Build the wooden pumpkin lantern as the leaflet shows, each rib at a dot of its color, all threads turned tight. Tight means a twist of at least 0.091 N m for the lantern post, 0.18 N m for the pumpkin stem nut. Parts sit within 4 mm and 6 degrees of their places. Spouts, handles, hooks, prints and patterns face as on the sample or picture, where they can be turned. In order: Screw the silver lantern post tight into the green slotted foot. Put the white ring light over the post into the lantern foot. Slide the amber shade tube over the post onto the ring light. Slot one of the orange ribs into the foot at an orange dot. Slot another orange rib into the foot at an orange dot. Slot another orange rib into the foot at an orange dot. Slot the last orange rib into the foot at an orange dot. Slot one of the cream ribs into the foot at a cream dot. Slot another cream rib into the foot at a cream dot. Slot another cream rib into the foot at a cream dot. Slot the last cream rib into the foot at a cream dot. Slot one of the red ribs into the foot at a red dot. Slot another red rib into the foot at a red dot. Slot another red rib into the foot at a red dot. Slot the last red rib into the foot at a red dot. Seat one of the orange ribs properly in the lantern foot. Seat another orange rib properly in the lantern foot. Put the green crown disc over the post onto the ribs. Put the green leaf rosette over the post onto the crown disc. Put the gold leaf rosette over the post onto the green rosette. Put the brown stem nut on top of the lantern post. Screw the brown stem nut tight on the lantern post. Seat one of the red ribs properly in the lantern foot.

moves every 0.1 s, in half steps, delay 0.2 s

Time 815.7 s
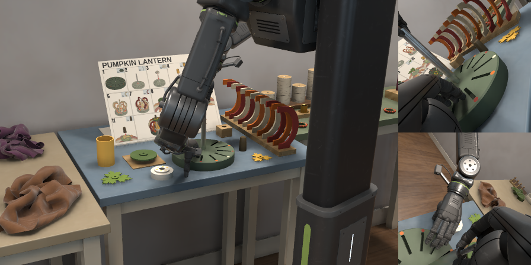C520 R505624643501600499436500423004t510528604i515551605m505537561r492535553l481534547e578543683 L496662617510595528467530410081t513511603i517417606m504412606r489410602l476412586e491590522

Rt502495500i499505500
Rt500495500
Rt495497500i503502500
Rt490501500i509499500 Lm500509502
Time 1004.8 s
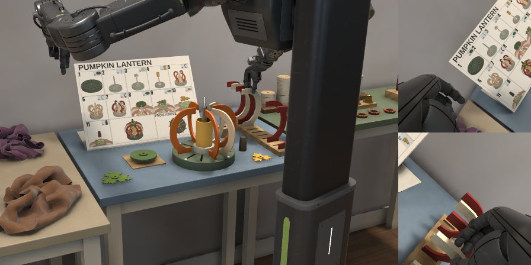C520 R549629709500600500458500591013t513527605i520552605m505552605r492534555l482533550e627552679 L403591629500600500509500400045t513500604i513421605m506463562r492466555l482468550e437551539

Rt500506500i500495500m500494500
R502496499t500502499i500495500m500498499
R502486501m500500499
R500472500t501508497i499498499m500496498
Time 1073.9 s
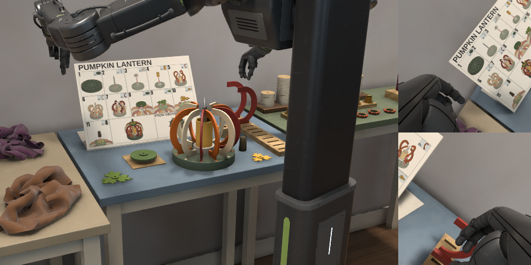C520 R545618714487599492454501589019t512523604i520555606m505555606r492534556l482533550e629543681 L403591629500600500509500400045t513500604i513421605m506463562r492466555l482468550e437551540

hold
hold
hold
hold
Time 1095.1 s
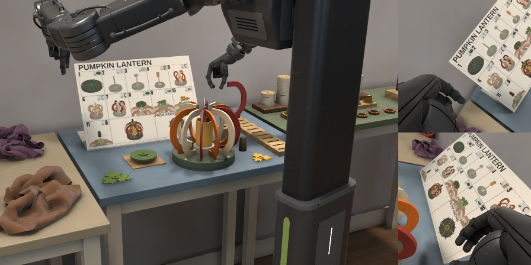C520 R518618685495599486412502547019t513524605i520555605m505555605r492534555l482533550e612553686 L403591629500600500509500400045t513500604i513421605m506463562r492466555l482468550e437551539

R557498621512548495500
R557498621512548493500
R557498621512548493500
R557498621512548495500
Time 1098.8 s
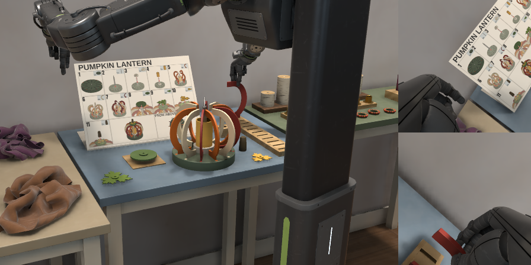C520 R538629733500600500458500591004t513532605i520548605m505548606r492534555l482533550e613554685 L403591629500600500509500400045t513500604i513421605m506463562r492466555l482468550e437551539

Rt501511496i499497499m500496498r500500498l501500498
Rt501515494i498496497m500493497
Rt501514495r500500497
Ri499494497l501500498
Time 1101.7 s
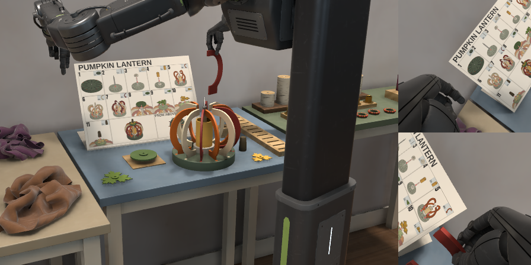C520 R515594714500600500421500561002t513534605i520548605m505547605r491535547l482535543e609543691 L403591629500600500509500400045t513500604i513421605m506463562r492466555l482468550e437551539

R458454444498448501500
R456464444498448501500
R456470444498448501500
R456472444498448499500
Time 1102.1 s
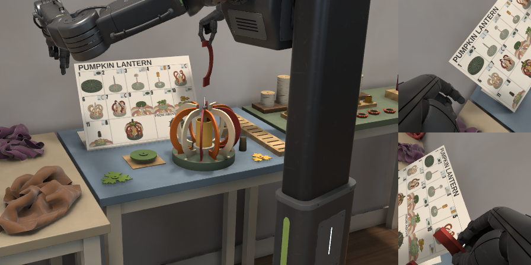C520 R508585705500600499407500537002t513534605i520548605m505547605r491535547l482535543e606540692 L402591629500600500509500400045t513500604i513421605m506463562r492466555l482468550e437551539

R458474444498448499500
R458476442500448500500
R458480442499448502500e446496507
R458484444499448502500
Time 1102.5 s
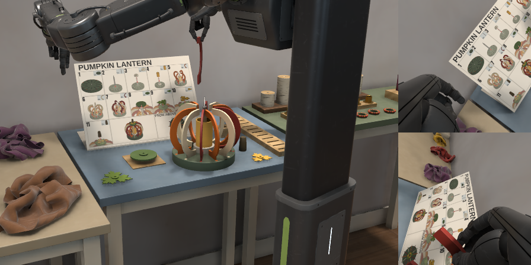C520 R501581696500600498400500509002t513534605i520548605m505547605r491535547l482535543e599540694 L402591629500600500509500400045t513500604i513421605m506463562r492466555l482468550e437551539

R458494442498448501500
R458500444498448499500
R458508442498448499500
R458514444498446499500
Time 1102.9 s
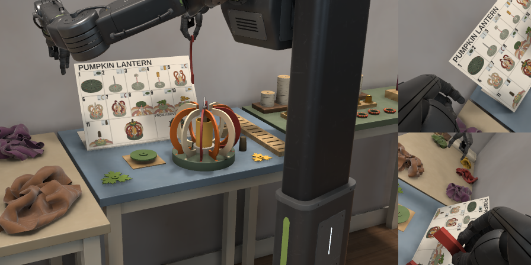C520 R494578687500600498402500481002t513534605i520548605m505547605r491535547l482535543e591539695 L402591629500600500509500400045t513500604i513421605m506463562r492466555l482468550e437551539

R458518442498448501500
R458518444499448502500
R458520442499448502500
R458524444500448500500
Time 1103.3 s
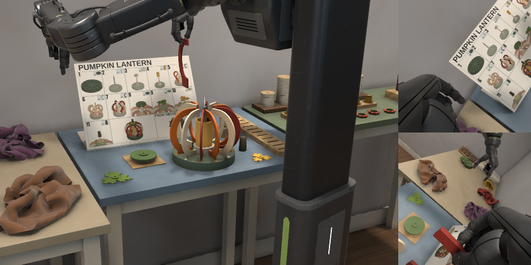C520 R487580679502600497411500454002t513534605i520548605m505547605r491535547l482535543e581542694 L402591629500600500509500400045t513500604i513421605m506463562r492466555l482468550e437551539

R458532442500448500500
R458540442500448500500
R458552442500448500500e413514464
R458562442498448499500e409506461
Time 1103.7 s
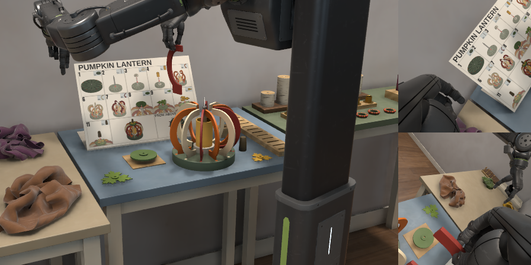C520 R480584670502600498428500431002t513534605i520548605m505547605r491535547l482535543e569545691 L402591629500600500509500400045t513500604i513421605m506463562r492466555l482468550e437551539

R458570444500448500500e406500456
R458574444500448500500e402498449
R458576444500448500500e399496438
R460576445500448500500e396496426
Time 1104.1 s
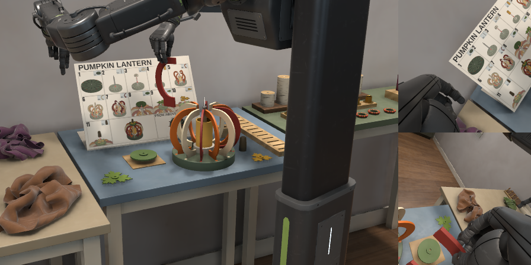C520 R473593661504600498450500413002t513534605i520548605m505547605r491535547l482535543e555546685 L402591629500600500509500400045t513500604i513421605m506463562r492466555l482468550e437551539

R468572447500450500500e403500420
R479568450501456502500e420508425
R519560457501466502500e471520464
R560552465501476502500
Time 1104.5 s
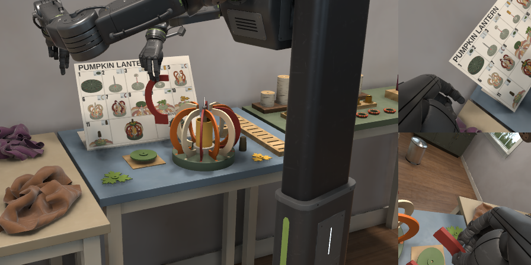C520 R467606653505600498476499403002t513534605i520548605m505547605r491535547l482535543e540546675 L402591629500600500509500400045t513500604i513421605m506463562r492466555l482468550e437551539

R597542474
R614538481500494500500
R598536487
R569536491
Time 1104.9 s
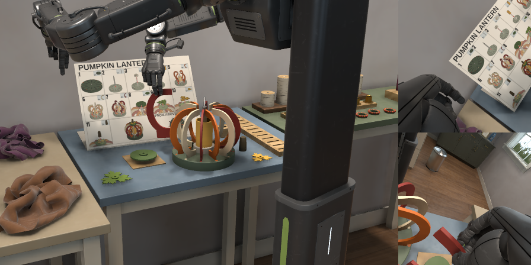C520 R472615647504600500492500400002t513534605i520548605m505547605r491535547l482535543e540549674 L402591628500600500509500400045t513500604i513421605m506463562r492466555l482468550e437551539

R539528495
hold
Rt500512496m500492496r500501500
hold
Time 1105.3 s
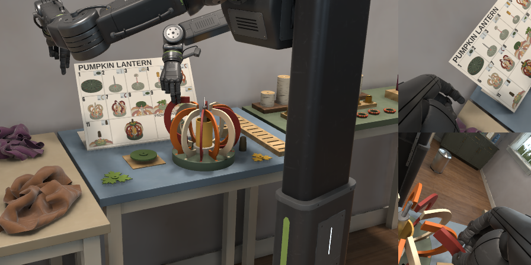C520 R484620645504600500493500400002t513534605i520548605m505547605r491535547l482535543e550553679 L403591629500600500509500400045t513500604i513421605m506463562r492466555l482468550e437551539

hold
hold
hold
hold
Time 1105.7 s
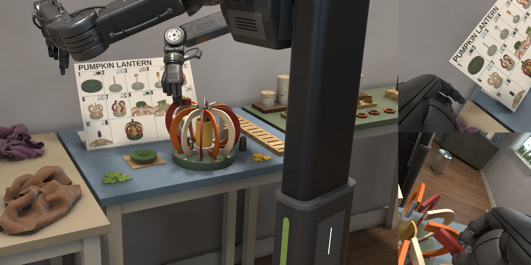C520 R485621645505600499493500400002t513533605i520548605m506547605r491536547l482536542e551553679 L402591629500600500509500400045t513500604i513421605m506463562r492466555l482468550e437551539

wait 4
R504498501
hold
hold
R504500501
R505502504
R505506504
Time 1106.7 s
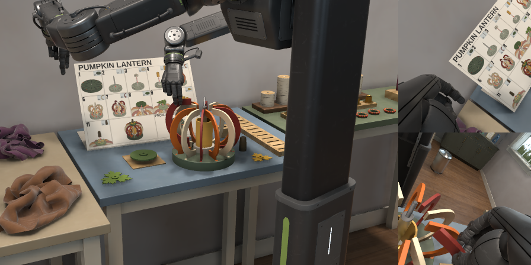C520 R485621645505600499493500400002t513533605i520548605m506547605r491536547l482536542e551553680 L402591629500600500509500400045t513500604i513421605m506463562r492466555l482468550e437551539

R504506501
R502508499
R501508498
R498508499
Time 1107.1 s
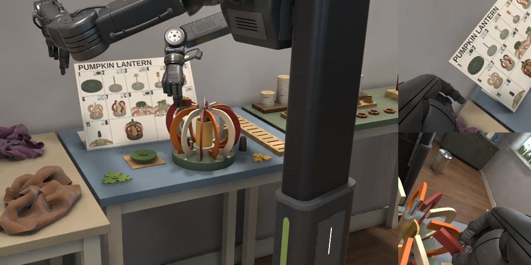C520 R485622646505600499493500400002t513533605i520548605m506547605r491536547l482536542e551554679 L402591629500600500509500400045t513500604i513421605m506463562r492466555l482468550e437551539

R496508501
R500508500
R504508499
R511508497t501513495
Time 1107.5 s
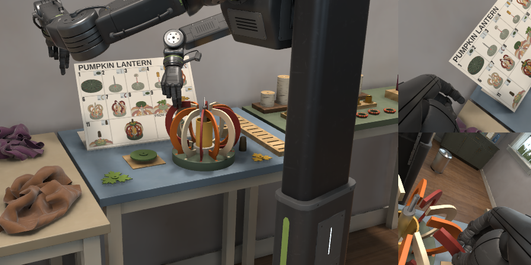C520 R484624646505600499493500400002t513533605i520548605m506547605r491536547l482536542e550554678 L402591629500600500509500400045t513500604i513421605m506463562r492466555l482468550e437551539

R513508498
R516508496
R516508496e503500503
R516508496
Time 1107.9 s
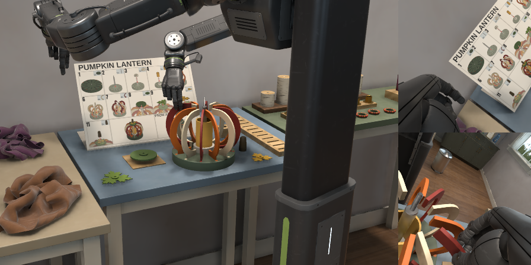C520 R485625645505600499493500400001t513533605i520548605m506547605r491536547l482536542e550555678 L402591629500600500509500400045t513500604i513421605m506463562r492466555l482468550e437551539

R515508498
R513506498
hold
hold
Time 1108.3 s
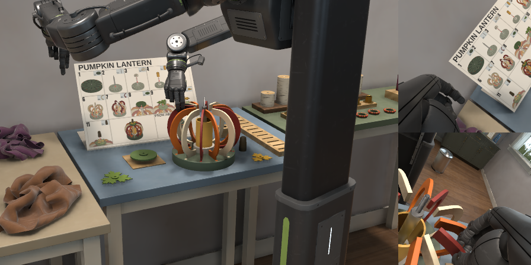C520 R487626645505600500493500400001t513533605i520548605m506547605r491536547l482536542e552555679 L402591629500600500509500400045t513500604i513421605m506463562r492466555l482468550e437551539

hold
hold
Rt501508497i500497499m499495498 L510488524502492499500
Rt500502500i500499500m500499500 L519476549505484497500
Rt500499500i500501500m500501500 L532464584509472496500
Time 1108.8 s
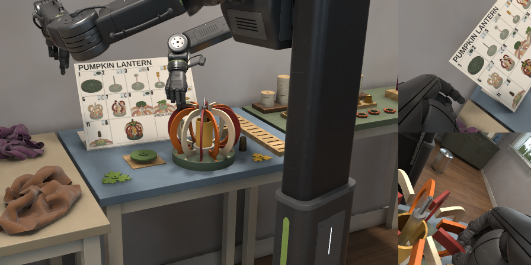C520 R488627645505600499493500400001t513533605i520548605m506547605r491536547l482536542e552555679 L402591629500600500509500400045t513500604i513421605m506463562r492466555l482468550e437551539

Rt500499500i500502500m500502500 L540458607512464495500
Rt500499500i500502500m500502500 L540470614514456496500
R502494501t500498500i500503500m500503500 L538494605516452496500
R502472499t500493500i500505500m500505500r500500501l500500501 L531538580518452497500
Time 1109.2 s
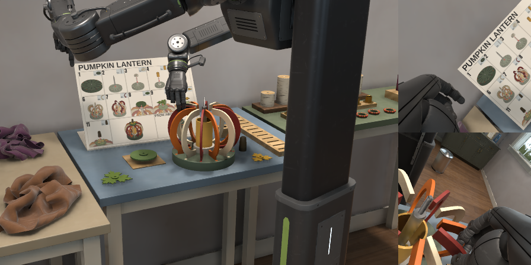C520 R488627645505600500493500400005t513531605i520549605m506548605r491536547l482536542e552556679 L406587639502600504521503402045t513500604i513421605m506463562r492466555l482468550e437552546

R502442499500504500500t500503499i500497500m500497500r500498508l501497508 L524578555517452499500
R502408499500516500500t500507499m500495500r500498508 L514614529516452501500
R502382499500528500500t500507499e533438545 L511638514516454501500
R504366501499540502500t500505500i499495500m500494500e540428549 L507650504516456503500
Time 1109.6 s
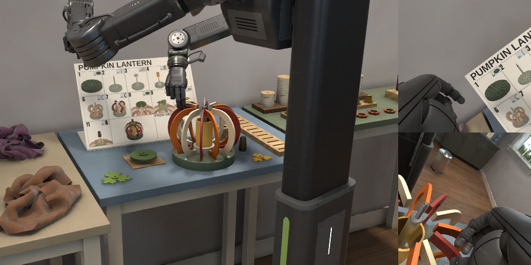C520 R488622645505600499492500400009t513529605i520551605m506550606r491534551l482533547e553554680 L410593654502599513548511413045t513500604i513421605m506463562r492466555l482468550e439558555

R504360501499548502500t500503500i500495500m500495500e544420548 L506656500516456503500
R506362502499550502500i500495500 L505658497516456503500
R508368507500552500500t500503499i500498499m499497499 L506658495516456503500
R517386521500552500500t500509497i499496498m499495497r500500499l500501498 L506660493516456503500
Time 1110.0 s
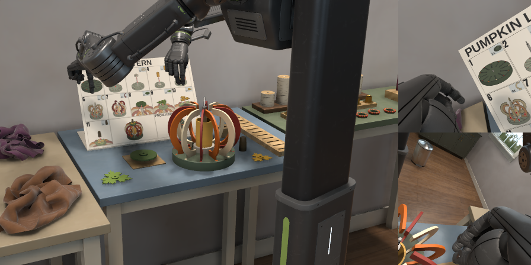C520 R487602645504600499471500404000t513535605i520545606m506543606r491534555l482532550e558544688 L410615656497598522567518428045t513500604i513421605m506463563r492466555l482468550e447570557

R524408540499552502500t500506498i499498499m499497498r500500498l500500498 L506658493514456502500
R535438566499552502500r500500497 L506652495512460503500
R545466588499552502500m500497499l500500498 L507642498510464503500
R554488607500552500500r500500498e602480515 L505622504508474502500
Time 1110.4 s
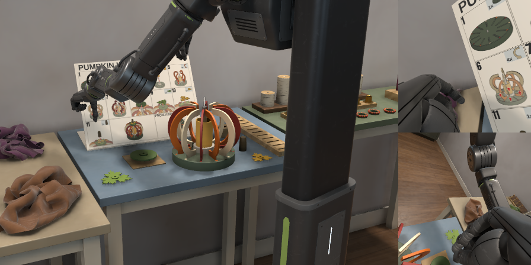C520 R489585649503600499446501416000t513537604i520544605m505542605r491534554l482533549e567533693 L410639656491595529582524448045t513500604i513421605m506463563r492466555l482468550e461582563

R559504619500552500500r500501498e604486509 L508596509
R561510626500554500500l500501499 L512564508501496498500e516468588
R563514629502552501500 Le505476556
R563514629502552501500
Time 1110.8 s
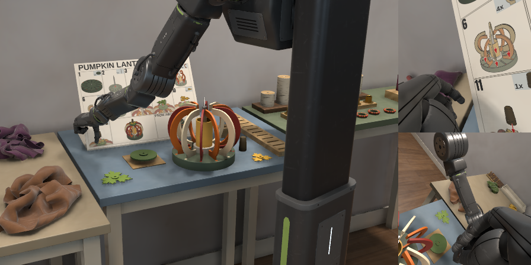C520 R496582663502600498427500432000t513537604i520544605m506542606r491534552l482533547e583529696 L409655657485594532588527461045t513500604i513421605m506463563r492466555l482468550e472585578

R563516627502552499500 L506502495
R563516627502552499500l501500500
R563516629502552499500
R562516630502554501500
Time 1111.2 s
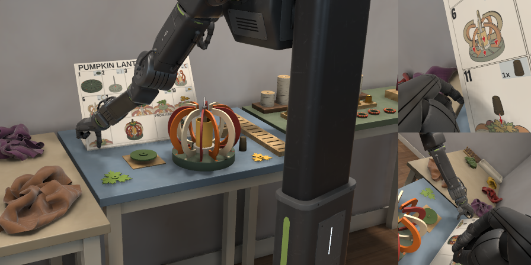C520 R507585686501600498409500459000t513537604i520544605m506542606r491535551l482534546e598528696 L410660658486594531588526461045t513500604i513421605m506463563r492466555l482468550e472582585

R562516630502554501500
R563514629502554501500
R561514628504552499500e528496491
R562514624504552499500e521496493
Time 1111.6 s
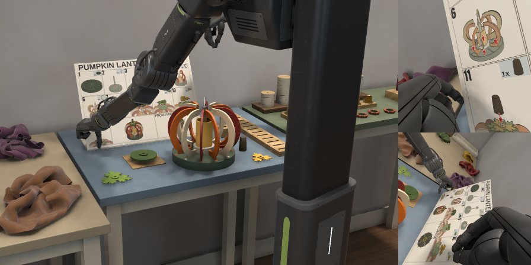C520 R516588707500600498401500486000t513537604i520544605m506542606r492535551l482534546e608529694 L410660658486594531588526461045t513500604i513421605m506463563r492466555l482468550e472582585

R557512621504548499500e511496497
R550512602502542501500
R539508580502534501500
R523506548
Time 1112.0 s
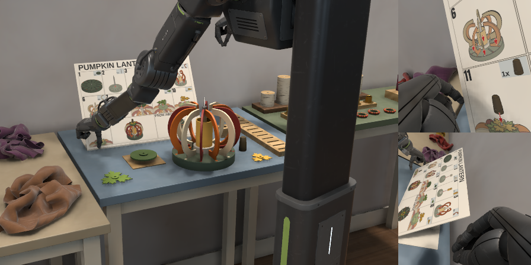C520 R525590727500600499401500514000t513537604i520544605m506542606r492535551l482534546e612528692 L410660658486594531588526461045t513500604i513421605m506463563r492466555l482468550e472582585

R512502522
Rm499498498
Rm499498499
hold
